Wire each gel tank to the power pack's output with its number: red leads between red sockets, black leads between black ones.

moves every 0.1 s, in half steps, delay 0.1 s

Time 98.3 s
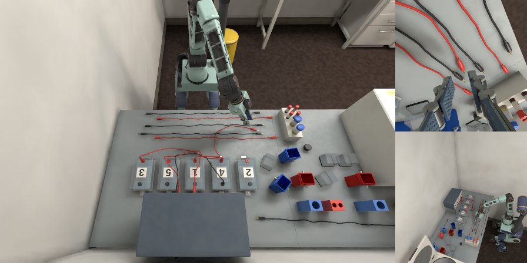C563 R568698369550586489535492593027e503598449

R534548494478492492500
R513528494485498492500
hold
hold
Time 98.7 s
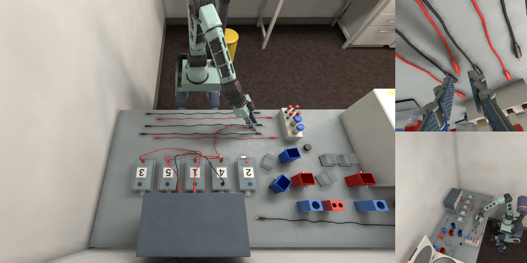C563 R572704369554582482531500595027e503599447

hold
R505522493500498500496
R510542488
R509542492500498500500
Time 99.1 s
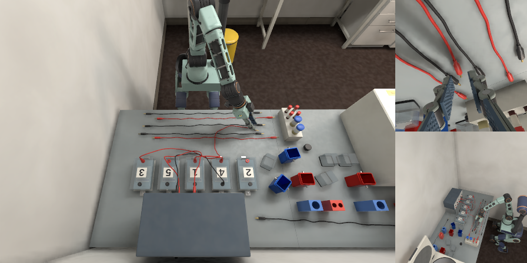C563 R573709367554582482530500595023e503600443

R504522499
R500512500
R500508498
R500506500
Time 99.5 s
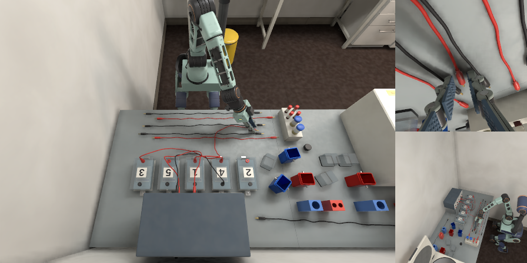C563 R574712367555582482530501595023e503601440

hold
hold
R500504500500500500490
R500504500500500500490
R500504500500500502490
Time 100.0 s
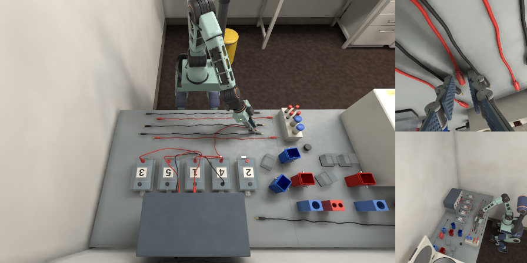C563 R574712367555582482530501595019e503601440

R498504500500500502486
hold
hold
hold
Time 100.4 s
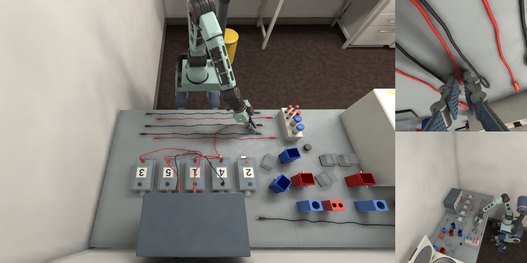C563 R574712367555582482530501596010e503601440

hold
hold
hold
R488478502504504501500
R477452506507508503500
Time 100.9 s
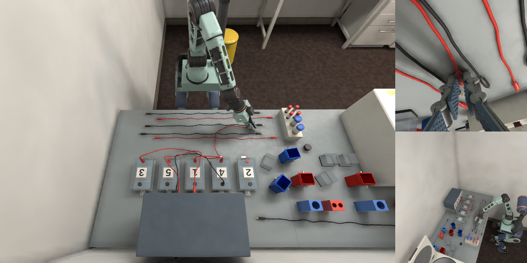C563 R574712367554582483530500595010e503600442

R467426510511510506500
R460416505515514508500
R449410486517526507500
R439414466516536509500
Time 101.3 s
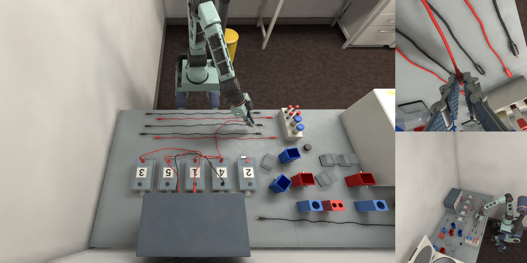C563 R566696368550585485540493592010e502597453

R435430440510546509500
R434448420503552508500
R436462411495554507500
R440466411489554506500
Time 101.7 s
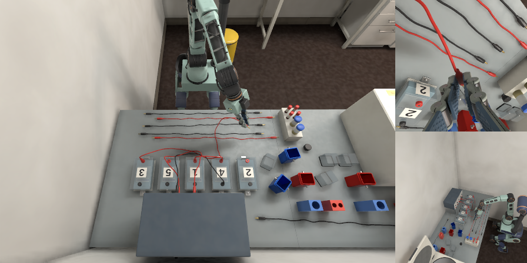C563 R552682354538589475569491572010e502597453

R442466410484554503500
R440468409480554501500
R439470407480554499500
R442470400482554499500
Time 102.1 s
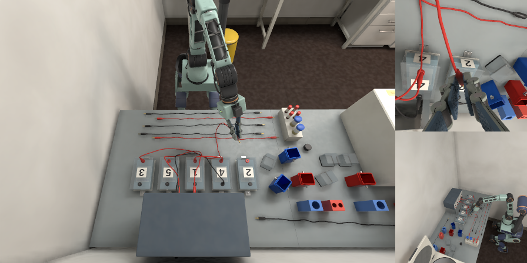C563 R539674335521585452592499539010e502598451

R449480393488548500500
R458490387494540501500
R473504387496528501500
R486514395498516500500
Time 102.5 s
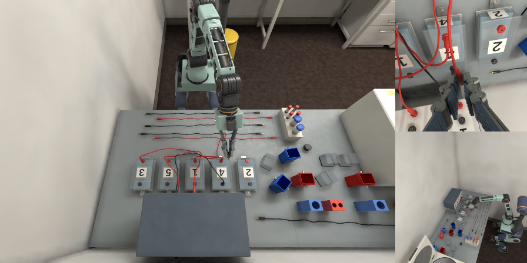C563 R529670312504582443600500508010e506604434

R495518410498510500500
R499518425
R502514441498502500500
R501512457498502498500
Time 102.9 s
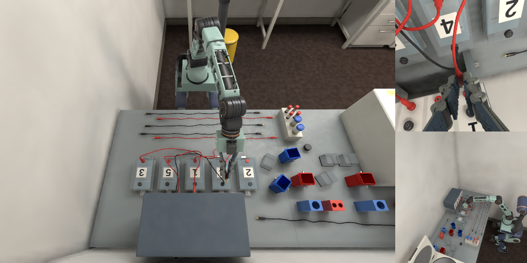C563 R528674293500582443600500501010e509613418

R500506478
R501502492
hold
hold
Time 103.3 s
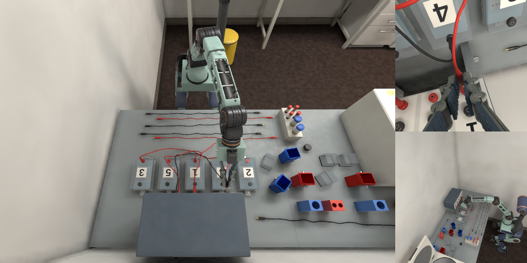C563 R528675289500581442600500500010e510615415

R499500492
R497500484
R497502482
R499500484
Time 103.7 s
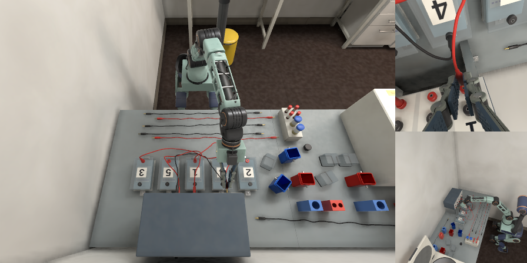C563 R527675287500582442600500500010e510617413

R501500480
R500500474
R501500469
R501500467
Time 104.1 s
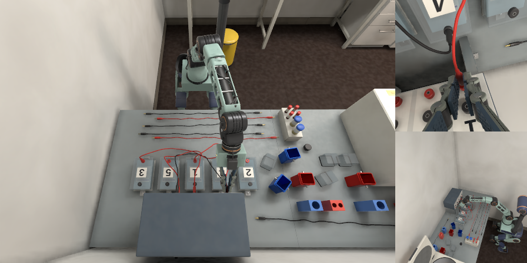C563 R527675283500582443600500500010e510622408

R499500472496500501500
hold
hold
hold
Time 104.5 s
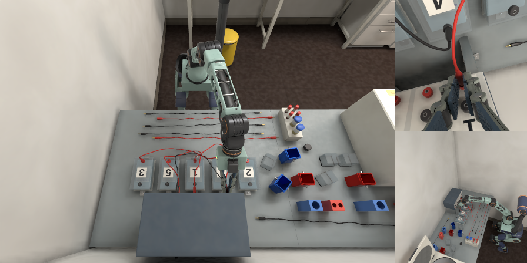C563 R527675282500583445600500500010e511624406

R500500486
R499500494
R500500500
R499500504
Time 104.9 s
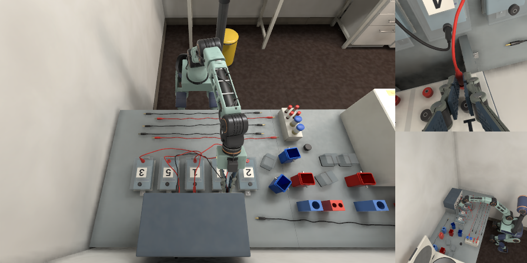C563 R527675282500582443600500500010e510621408

R499500504
hold
hold
R501500504500500500514
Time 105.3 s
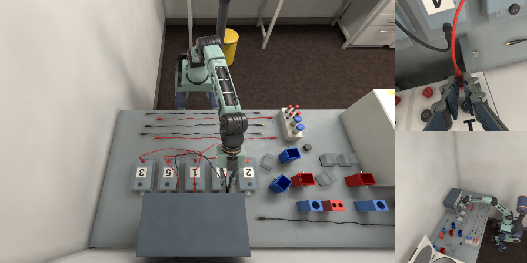C563 R527675282500581442600500500010e510620409

hold
R500498502
hold
hold
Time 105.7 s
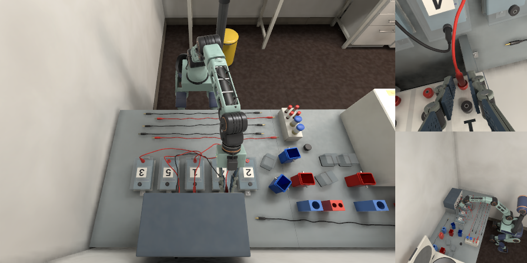C563 R527675283500581442600500500024e510620410

hold
R500476514
R499450529
R492428546502498502500
R481432558507494507500
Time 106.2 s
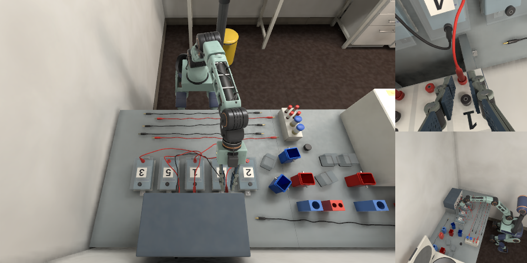C563 R527668287500581441600500500024e509615415

R453458571515482516500
R426494578524472522500
R410518576531468527500
R409528574531466529500
